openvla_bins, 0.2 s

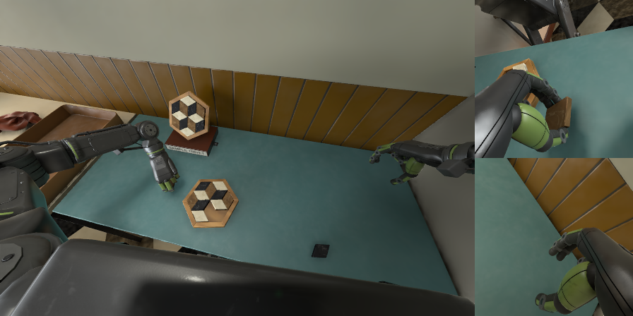R 445 35 476, 0 59 81, -23 -78 58, 61, tips 15 9 124, 24 84 126, 7 85 125, -10 40 66, -21 39 59. L -279 103 640, -2 58 81, -46 -73 51, 35, tips 14 -21 125, 24 -70 126, 7 -71 125, -10 -40 64, -21 -40 58. Base. Head 7 54. Camera 624, 0 -58 -81

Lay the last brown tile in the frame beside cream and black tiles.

128 128 128 128 128 128 161 128 128 128 128 128 128 128 128 128 128 128 128 128 128 128 150 129 107 136 111 115 53 128 128 128 129 129 127 127 129 128 128 128 127 128 128 128 128 128 128 128 128
